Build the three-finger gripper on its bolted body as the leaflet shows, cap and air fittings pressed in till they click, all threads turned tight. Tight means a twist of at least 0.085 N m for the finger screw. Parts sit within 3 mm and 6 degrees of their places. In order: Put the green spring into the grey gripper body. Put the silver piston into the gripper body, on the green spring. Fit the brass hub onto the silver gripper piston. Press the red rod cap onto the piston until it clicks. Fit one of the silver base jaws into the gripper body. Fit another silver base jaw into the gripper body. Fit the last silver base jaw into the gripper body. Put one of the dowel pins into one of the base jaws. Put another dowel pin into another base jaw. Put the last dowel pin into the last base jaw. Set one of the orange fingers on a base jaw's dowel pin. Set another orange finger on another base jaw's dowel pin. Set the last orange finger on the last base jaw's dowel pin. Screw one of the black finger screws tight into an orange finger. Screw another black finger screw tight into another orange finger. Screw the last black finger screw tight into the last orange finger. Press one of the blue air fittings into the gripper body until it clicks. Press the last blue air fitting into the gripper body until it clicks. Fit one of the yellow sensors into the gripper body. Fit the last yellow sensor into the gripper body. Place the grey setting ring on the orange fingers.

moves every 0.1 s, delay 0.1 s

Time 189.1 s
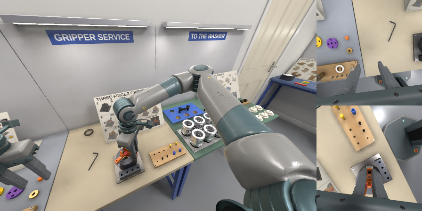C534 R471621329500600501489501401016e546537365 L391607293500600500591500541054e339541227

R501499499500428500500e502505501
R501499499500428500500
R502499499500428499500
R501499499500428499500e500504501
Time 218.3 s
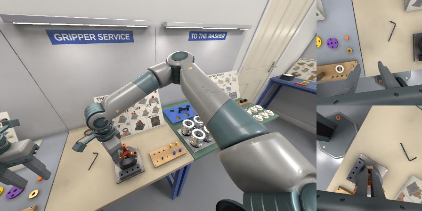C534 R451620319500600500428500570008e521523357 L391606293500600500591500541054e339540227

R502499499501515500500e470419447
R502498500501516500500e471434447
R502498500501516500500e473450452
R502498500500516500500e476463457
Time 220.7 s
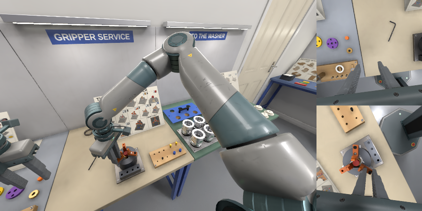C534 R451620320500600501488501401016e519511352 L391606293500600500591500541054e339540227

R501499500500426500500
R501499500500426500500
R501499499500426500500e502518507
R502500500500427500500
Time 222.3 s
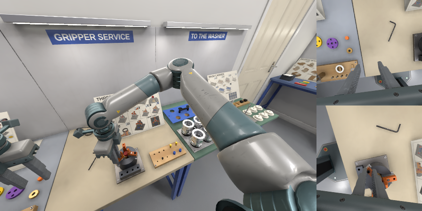C534 R451620320500600500488500599016e523530360 L391606293500600500591500541054e339540227

hold
hold
hold
R501499500500524500484
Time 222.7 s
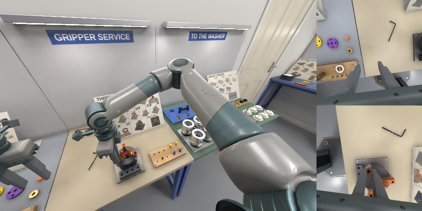C534 R451620320500600500480500598016e523530360 L391606293500600500591500541054e339540227

R501499500500548500500
R501500500501567500500e497491497
R500500501501573500500
R500500502501574500500
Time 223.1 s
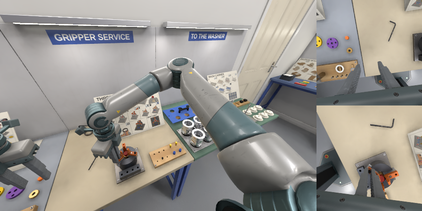C534 R451620319500600500522500598009e523529360 L391606293500600500591500541054e339541227

R500500502500574501500e498489496
R501500502501574501500
R501500503501574501500
R501500503501574500500e497487495
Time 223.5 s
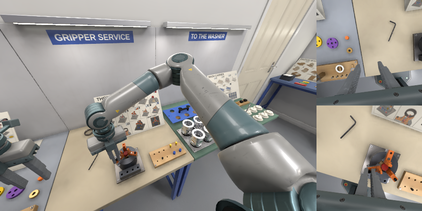C534 R451620319500600499588500548009e522525359 L391606294500600500591500541054e339541227

R501499502501574501500
R501500502501574500500
R501500502501574500500e496486494
R501500501500574501500
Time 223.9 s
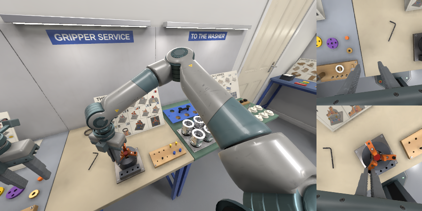C534 R451620320500600500593500465009e521521357 L391606294500600500591500541054e339540227

R502500501501574501500
R502500500501574500500e495484492
R502500500500573500500
R502500500500573500500
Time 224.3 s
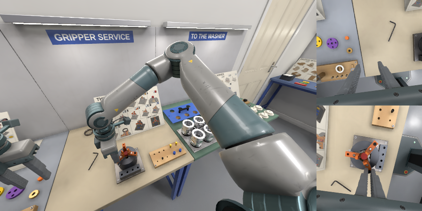C534 R451620320500600500534500406009e520516354 L391606294500600500591500541054e339540227

R502499500500573500500e493482489
R502499499500573500500
R502499499500573500500
R502499499500573500500
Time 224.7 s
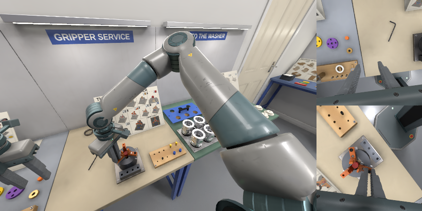C534 R451620320500600500451500413009e518509351 L391606293500600500591500541054e339540227

R502499499500573500500e489478483
R501499499500574500500
R501499499500573500500
R501499499500573500500
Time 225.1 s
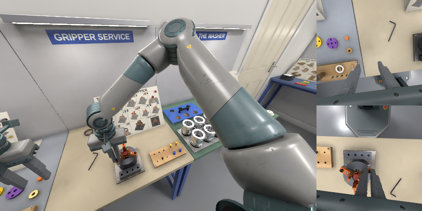C534 R451620320500600500402500480009e515501345 L391606293500600500591500541054e339540227

R501499499500573500500
R501499500500574500500
R501499500500570500500
R501499500501549500500
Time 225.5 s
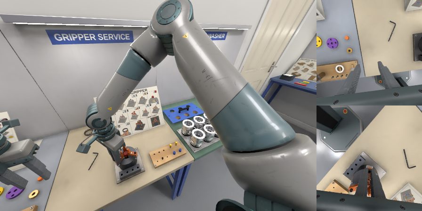C534 R451620320500600500421500561009e510493337 L391606293500600500591500541054e339540227

R501499500501526500500
hold
hold
hold
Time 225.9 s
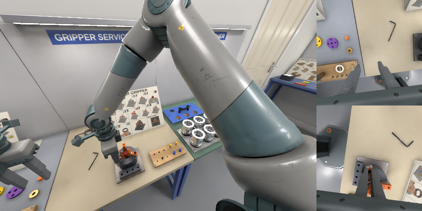C534 R452620320500600500454500589009e507489332 L391606294500600500591500541054e339540227

hold
R501499500500475500510
R501499500500451500507
R501500500500433500500
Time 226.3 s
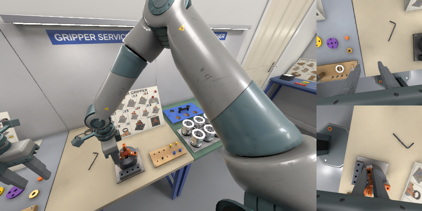C534 R451620320500600500444500583018e508489333 L391606294500600500591500541054e339541227

R501500501500428500500
R501499500500427500500
R501499499500426500500e512526523
R501499499500426501500
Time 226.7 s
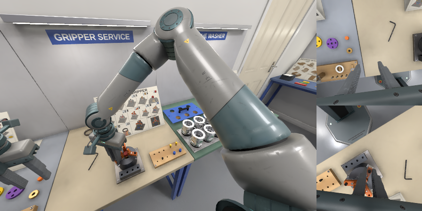C534 R451620320501600500401501513016e513498342 L391606293500600500591500541054e339540227

R502499499500426501500
R501499499500427501500
R502499500500427500500e508522515
R501500500500427500500
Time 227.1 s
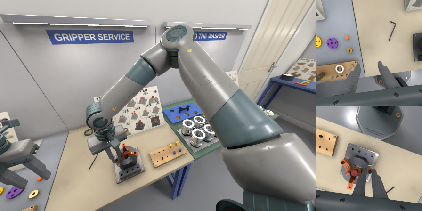C534 R451620320500600500425500433016e517506349 L391606293500600500591500541054e339540227

R501499500500427500500
R501500499500426500500e505520511
R501499499500426500500
R502499499500426500500
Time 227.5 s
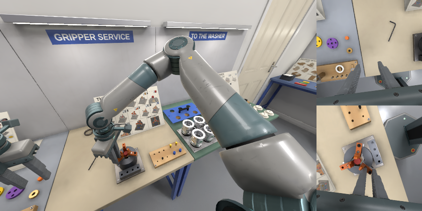C534 R451620320500600500502500400016e519513353 L391606293500600500591500541054e339540227

R501499499500427500500e504518509
R501500500500427500500
R501500500500427500500
R501500500500426500500e503516506
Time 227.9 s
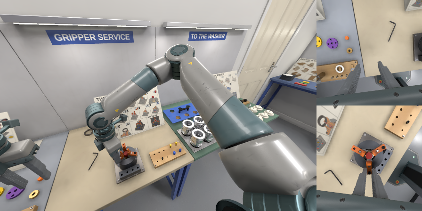C534 R451620320500600500577500436016e521519356 L391607293500600500591500541054e339541227

R502499499500426500500
R502499499500426500500
R501499499500427500500e502513505
R501499500500427500500
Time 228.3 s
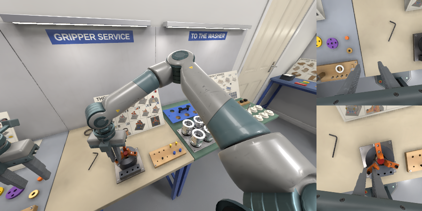C534 R451620320500600500598500517016e522524358 L391606293500600500591500541054e339540227

R501499500500427500500
R501499499500426500500e500513503
R502500499501426500500
R501499499501426500500
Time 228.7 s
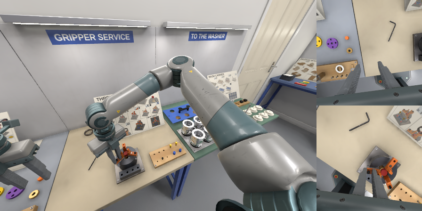C534 R451620320500600500551500586016e523528359 L391607293500600500591500541054e339540227

R501499499501430500500e501510503
R501499500500451500500
R501499500500474500500
hold
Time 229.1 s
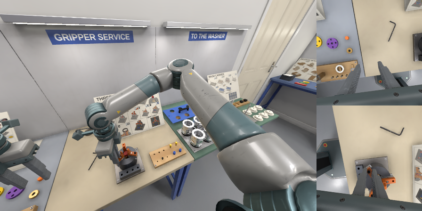C534 R451620320500600500481500598016e523531360 L391606293500600500591500541054e339541227

hold
hold
R501499500500524500484
R501499500500548500500e500494499
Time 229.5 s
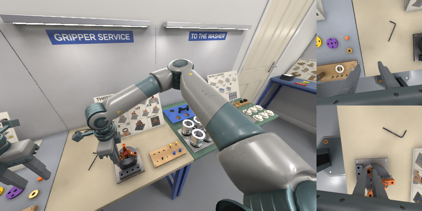C534 R451620320500600500478500598016e523531360 L391606293500600500591500541054e339540227

R501499500500567500500
R501499500500572500500
R501499501500573500500e499489497
R501499501501574501500
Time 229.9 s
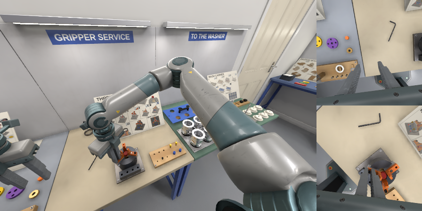C534 R451620320500600500549500587009e523529360 L391606293500600500591500541054e339541227

R501499501501574501500
R501499501501574500500e497488496
R501500501500574500500
R501499500500574501500e498486495
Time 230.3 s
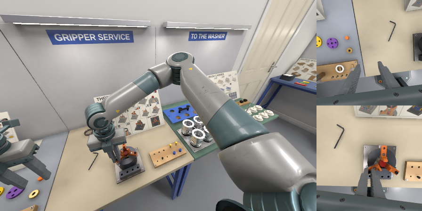C534 R451620320501600500598499520009e522525358 L391606294500600500591500541054e339541227

R501499500501574501500
R501500500501573501500
R501499500500573501500e497486494
R501499500500573501500
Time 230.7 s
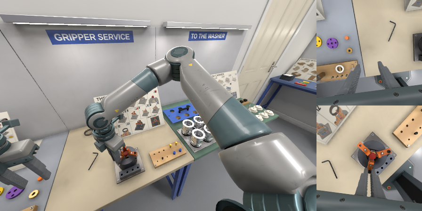C534 R451620320500600500579500439009e521520356 L391606293500600500591500541054e339540227

R501499500500573501500
R501499500500573500500e494484491
R501499500500573500500
R501499500501573500500
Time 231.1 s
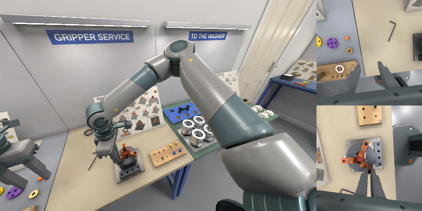C534 R451620320500600500506500400009e520515354 L391606293500600500591500541054e339540227

R501499499501574500500e492482489
R501499499501573500500
R502499499500573500500e491479486
R502499499500573501500
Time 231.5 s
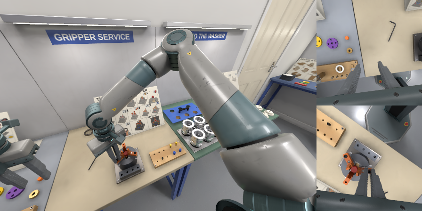C534 R451620320500600500428500430009e517509350 L391606293500600500591500541054e339540227

R502499500500573501500
R501499500501573500500
R501499500500574500500
R501499500500574500500e484476476
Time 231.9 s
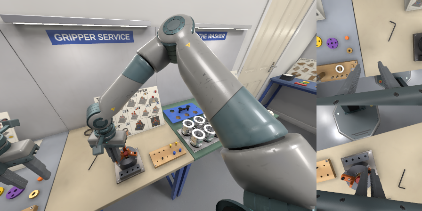C534 R451620320500600500400500509009e515501345 L391606293500600500591500541054e339540227

R501499499500573500500
R501499499500569500500
R501499500500549500500
R501499500500526500500
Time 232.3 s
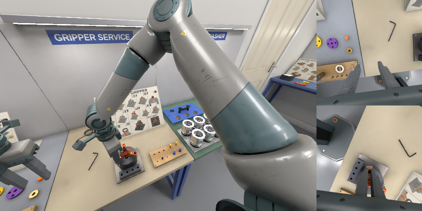C534 R451621320500600500440500580009e509492336 L391607293500600500591500541054e339541227

hold
R501499500500502500500
hold
hold
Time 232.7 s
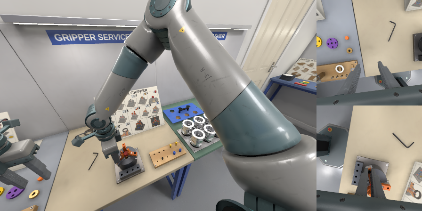C534 R451620320500600500452500587009e508490334 L391607294500600500591500541054e339541227

R501499500501475500510
R501499500501450500507
R501499499500430500500
R502500500500426500500
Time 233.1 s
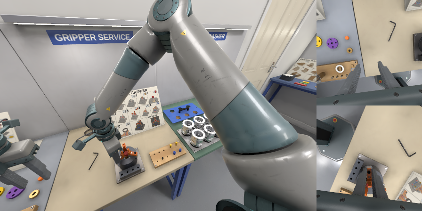C534 R451620320500600500426500567016e510492336 L391607294500600500591500541054e339541227

R502500500500425500500
R502499499500424500500
R501499499500424500500
R501499499500424500500e510525518
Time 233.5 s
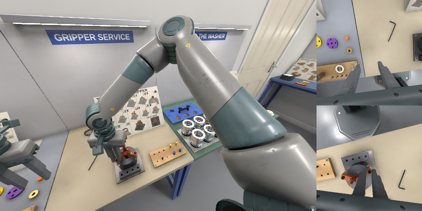C534 R451620320500600500401500485016e515502345 L391607293500600500591500541054e339541227

R501500500500424500500
R501500499500424500500
R501499499500425500500e507521513
R501499499500427500500
